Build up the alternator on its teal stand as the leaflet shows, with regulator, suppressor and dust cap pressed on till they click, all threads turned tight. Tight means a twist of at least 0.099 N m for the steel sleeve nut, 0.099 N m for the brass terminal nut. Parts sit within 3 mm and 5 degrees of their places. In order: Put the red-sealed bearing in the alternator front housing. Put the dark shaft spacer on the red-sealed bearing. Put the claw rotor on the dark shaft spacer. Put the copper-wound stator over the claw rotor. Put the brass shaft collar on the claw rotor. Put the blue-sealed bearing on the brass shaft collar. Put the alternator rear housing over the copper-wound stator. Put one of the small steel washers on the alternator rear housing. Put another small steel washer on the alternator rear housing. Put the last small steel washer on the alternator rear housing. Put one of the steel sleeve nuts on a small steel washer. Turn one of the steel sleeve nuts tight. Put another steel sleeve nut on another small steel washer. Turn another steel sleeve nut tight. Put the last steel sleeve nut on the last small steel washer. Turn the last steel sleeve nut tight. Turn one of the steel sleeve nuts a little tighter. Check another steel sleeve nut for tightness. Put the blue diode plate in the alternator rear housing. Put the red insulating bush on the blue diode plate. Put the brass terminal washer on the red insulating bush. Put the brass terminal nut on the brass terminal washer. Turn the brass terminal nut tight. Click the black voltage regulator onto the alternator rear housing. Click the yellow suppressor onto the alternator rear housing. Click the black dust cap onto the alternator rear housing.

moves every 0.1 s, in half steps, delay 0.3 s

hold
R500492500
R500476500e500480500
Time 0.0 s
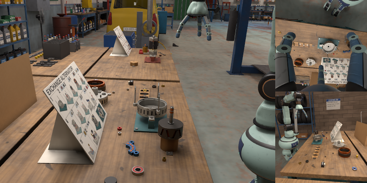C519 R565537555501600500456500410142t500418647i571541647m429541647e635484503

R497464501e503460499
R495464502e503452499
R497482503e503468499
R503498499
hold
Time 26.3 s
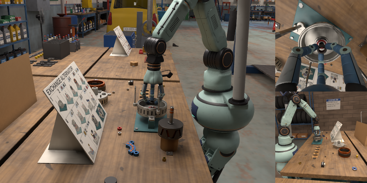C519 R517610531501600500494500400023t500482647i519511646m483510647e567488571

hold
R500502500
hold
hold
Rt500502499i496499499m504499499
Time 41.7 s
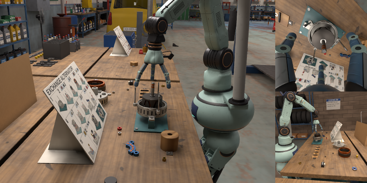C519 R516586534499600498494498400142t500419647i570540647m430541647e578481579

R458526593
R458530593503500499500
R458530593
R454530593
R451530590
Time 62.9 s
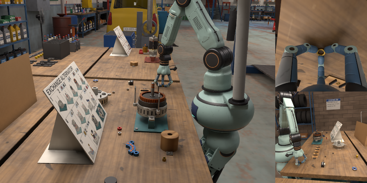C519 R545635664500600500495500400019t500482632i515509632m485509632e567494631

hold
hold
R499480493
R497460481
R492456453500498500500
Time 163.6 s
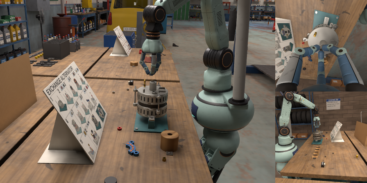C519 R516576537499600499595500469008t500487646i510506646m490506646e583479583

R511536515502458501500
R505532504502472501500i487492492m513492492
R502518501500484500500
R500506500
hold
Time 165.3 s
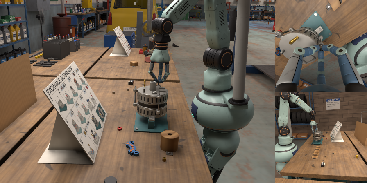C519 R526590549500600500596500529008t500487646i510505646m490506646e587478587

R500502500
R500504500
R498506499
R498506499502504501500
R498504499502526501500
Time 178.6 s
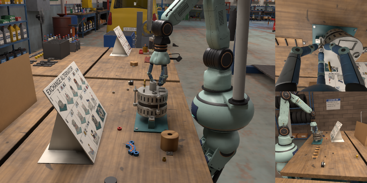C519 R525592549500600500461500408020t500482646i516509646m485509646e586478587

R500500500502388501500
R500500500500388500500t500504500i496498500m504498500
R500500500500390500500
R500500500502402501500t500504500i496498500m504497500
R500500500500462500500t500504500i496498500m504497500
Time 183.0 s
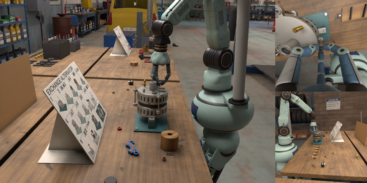C519 R525592549500600500569500572015t500484646i513507646m487507647e586478587

R500500500500440500500t500499500
R500500500500414500500
R500500500502398501500
R500500500502390501500
R500500500500390500500
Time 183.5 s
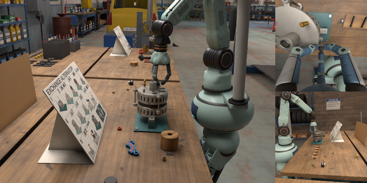C519 R525592549500600500544500590019t500483646i515509646m485509646e586478587

R500500500500390500500
R500500500500390500500
R500500500500388500500
R500500500500390500500
R500500500500390500500
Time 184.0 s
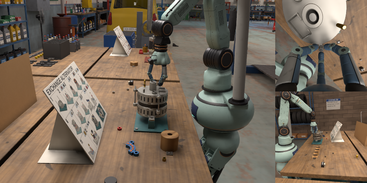C519 R525592549500600500446500584019t500482646i515509646m485509646e586478587

R500500500502390501500
R500500500502390501500
R500500500500390500500
R500500500500388500500
R500500500500390500500
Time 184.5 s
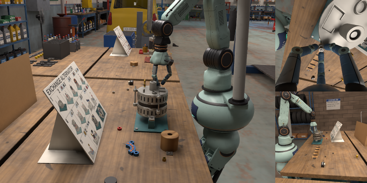C519 R526592549500600500400500497019t500482646i515509646m485509646e586478587

R500500500502390501500
R498500499502390501500
R500500500500390500500
R500500500500390500500
R500500500502388501500
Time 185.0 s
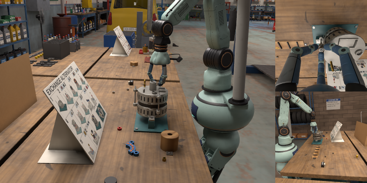C519 R525592549500600500451500413019t500482646i515509646m485509646e586478587

R500500500502390501500
R500500500500390500500
R500500500500390500500t500504500i497498500m504497500
R500500500502390501500
R500500500502400501500t500504501i497498501m504497500
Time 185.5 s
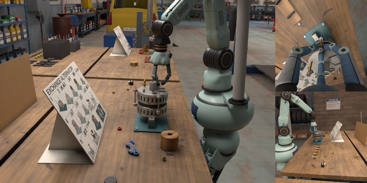C519 R525592549500600500550500413019t500482646i515509646m485509646e586478586

R500500500500460500500t500504501i496498501m502499500
R500500500500528500500t500499500i496498500m500501500
R500500500500576500500t500502499i498499499m502499499
R500500500500600500500t500506497i493496496m508495496
R500500500498612499500t500511495i488494493m513492493
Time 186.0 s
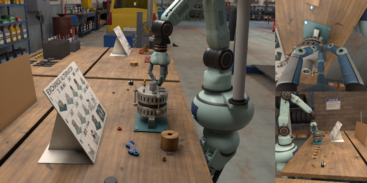C519 R525592549500600500593500464012t500487647i512507647m488507647e586478586

R500500500498612499500t500513493i484492490m516490490
R500500500500610500500t500512494
R500500500500612500500
R500498500500614500500
R500498500500612500500
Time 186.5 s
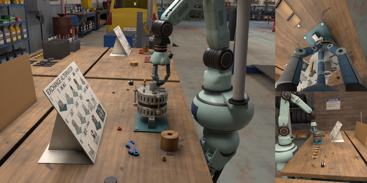C519 R525592549500600500525500403008t500488646i511506646m489506646e586478587

R500500500498612499500
R500498500498612499500
R500498500500612500500
R500500500500612500500
R500498500498612499500
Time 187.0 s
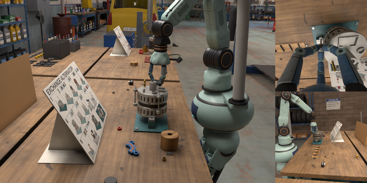C519 R525592549500600500429500430008t500488646i510506646m489506646e586478586

R500498500498612499500
R500498500500612500500
R500498500500612500500
R500498500500612500500
R500498500500612500500
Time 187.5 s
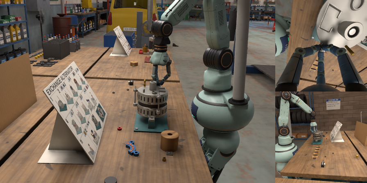C519 R525592549500600500404500527008t500488646i510506646m489505646e586478586

R500498500500610500500
R500498500499610502500
R500498500499612502500i487491492
R500498500498612499500
R500498500498610499500
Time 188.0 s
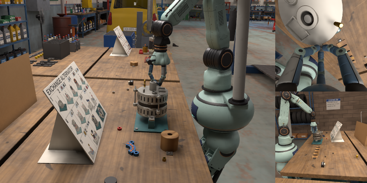C519 R525592549500600500474500597008t500488646i510506646m489505646e586478586

R500498500500604500500
R500498500500566500500
R500498500500524500500
hold
hold
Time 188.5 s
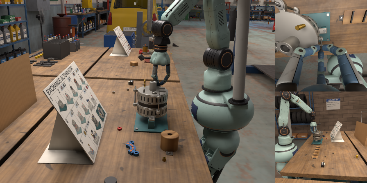C519 R525592549500600500566500575008t500488646i511506646m489506646e586478586

Rt500509496i489494494m511493494
Rt500503499i496498498m504498498
Rt500499500i501500500m499501500
Rt500497500i503501500m497502500
Rt500496500i504502500m497502500
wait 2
Rt500499500m499501500
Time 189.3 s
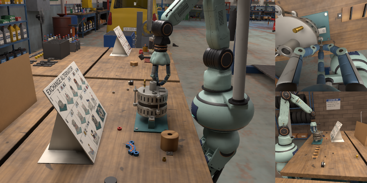C519 R525592549500600500569500572013t500486647i512507647m487507647e586478586

R500500500500494500500
R500500500500468500500t500499500
R500502500500438500500
R500502500500416500500
R500500500502402501500
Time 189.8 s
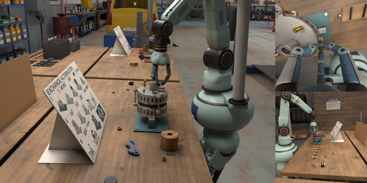C519 R525592549500600500568500573019t500483647i515508647m485509647e586478587

R500500500502398501500
R500500500500396500500
R500500500500396500500
R500500500500394500500
R500500500500394500500
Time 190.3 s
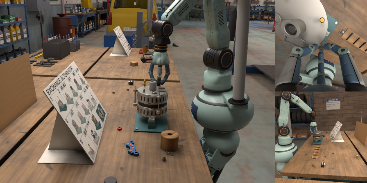C519 R525592549500600500498500600020t500482647i515508647m485509647e586478586

R500500500500394500500
R500500500500396500500
R500500500500396500500
R500500500502394501500
R500500500502396501500
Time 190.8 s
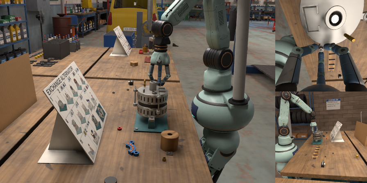C519 R525592549500600500416500554020t500482647i515508647m485509647e586478586

R500500500500396500500
R499500502500394500500
R500500500500396500500
R500500500502396501500
R500500500502396501500
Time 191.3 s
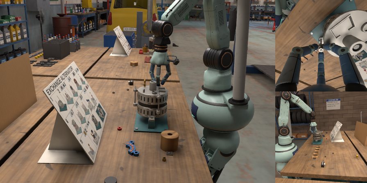C519 R525592549500600500408500460020t500482647i515508647m485509647e586478586

R500500500500396500500t500505500i495498500m505497500
R500500500500396500500
R500500500502408501500t500505500i495497500m505497500
R500500500502464501500t500502499i499499499m502499499
R500500500500528500500t500505497i493496496m507496496
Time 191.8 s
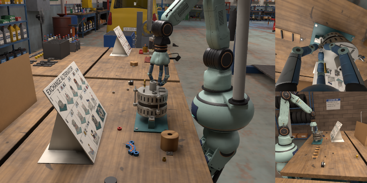C519 R525592549500600500482500402018t500483647i515508647m485508647e586478587

R500500500498572499500t500509495i488493492m513493492
R500500500498596499500t500512494i484491490m516491490
R500498500500604500500
R500498500500606500500i486492492
R500498500500606500500
